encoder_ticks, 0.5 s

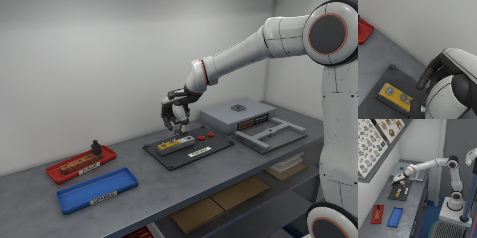R joints -6 7 108 -1 30 -16, 666 94 85, 3 2 -100, 99 16 3, 9, tips 24 45 155, 25 89 157, 9 61 106, -14 57 94, -30 55 85. Torso joints 368. Base. Camera -151 450 531, 83 -38 -40, -43 -90 -3
1984,2132,3280,2040,2385,1863,9,24,45,155,25,89,157,9,61,106,-14,57,94,-30,55,85,368,0,0,2048

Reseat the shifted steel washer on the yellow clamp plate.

1959,2139,3298,1995,2354,1938,9,24,44,155,25,88,157,8,62,105,-14,57,94,-30,55,84,368,0,0,2048
